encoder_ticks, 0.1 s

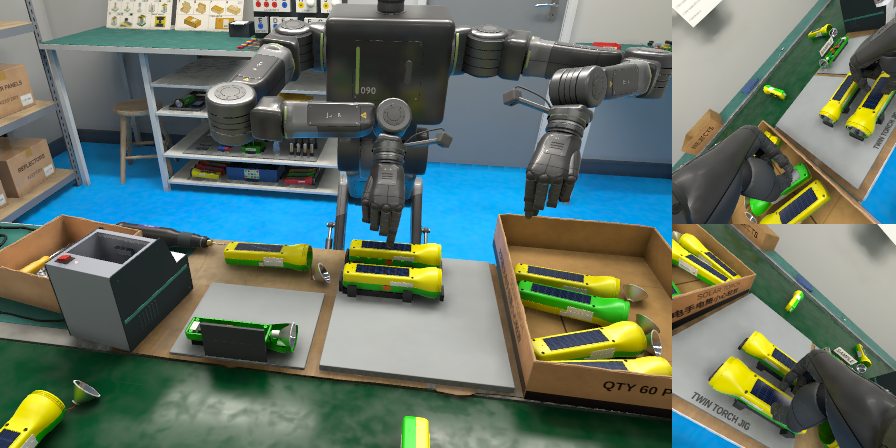R joints 83 15 -93 113 40 -95 99, 437 27 832, 0 1 -100, 100 -5 0, 9, tips 15 29 125, 15 63 125, 6 43 74, -10 40 66, -21 39 59. L joints 86 74 -78 121 73 -59 26, 459 270 914, 0 0 -100, -91 42 0, 0, tips 13 -40 123, 19 -50 125, 6 -44 68, -10 -41 60, -21 -40 54. Torso joints 231. Camera 1252 2 1322, -86 -9 -50, -10 99 1
2995,2219,995,3328,2504,963,3176,9,15,29,125,15,63,125,6,43,74,-10,40,66,-21,39,59,3029,2889,1156,3426,2884,1372,2343,0,13,-40,123,19,-50,125,6,-44,68,-10,-41,60,-21,-40,54,231

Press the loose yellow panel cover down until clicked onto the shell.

2996,2224,995,3330,2508,960,3172,3,15,34,125,16,58,125,6,44,74,-10,40,66,-21,39,59,3029,2889,1156,3426,2884,1372,2343,0,15,-43,122,19,-48,125,6,-44,68,-10,-41,59,-21,-40,54,231
